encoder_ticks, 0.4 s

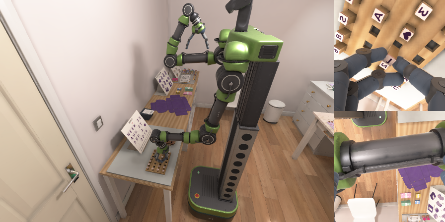R joints -2 78 129 -1 113 1, 266 -213 1587, 0 0 -100, 100 0 0, 126, tips 0 -75 146, 12 74 147, -12 74 147. L joints 2 4 82 3 -111 24, 461 257 863, 18 22 -96, -89 -37 -26, 0, tips 0 12 145, 12 -11 145, -12 10 129. Torso joints 790. Base. Camera 211 986 1831, 20 -81 -56, -98 -22 -3
2028,2932,3519,2034,3333,2058,126,0,-75,146,12,74,147,-12,74,147,2070,2090,2981,2086,781,2326,0,0,12,145,12,-11,145,-12,10,129,790,0,0,2048

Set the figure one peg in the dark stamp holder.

2028,2932,3519,2034,3334,2058,126,0,-75,146,12,74,147,-12,74,147,2003,2038,3087,2053,766,2262,0,0,4,142,12,-5,143,-12,12,128,790,0,0,2048
